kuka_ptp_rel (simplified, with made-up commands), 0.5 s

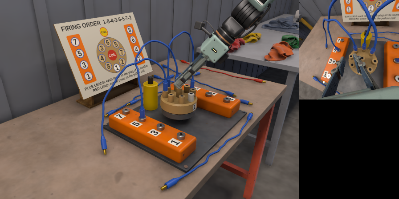R joints 43 17 28 130 71 21 -109, 523 -13 991, 54 32 -77, 46 -89 -5, 32. Torso joints 364. Base. Camera 94 650 1311, 58 -68 -45, -76 -65 0

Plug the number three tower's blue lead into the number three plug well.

PTP_REL {A1 -31.36, A2 -0.97, A3 -17.62, A4 -7.87, A5 -38.29, A6 6.88, A7 63.85}
GRIP(31.9)
